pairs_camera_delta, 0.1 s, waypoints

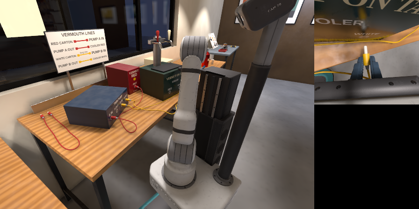R 214 -119 1127, -4 51 86, 64 -64 42, 15. Base. Camera 507, 0 -87 -49

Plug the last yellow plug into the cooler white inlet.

position x=-7 y=-3 z=+5 rotation rx=+0.1 ry=+0.0 rz=-0.5 grip=-14
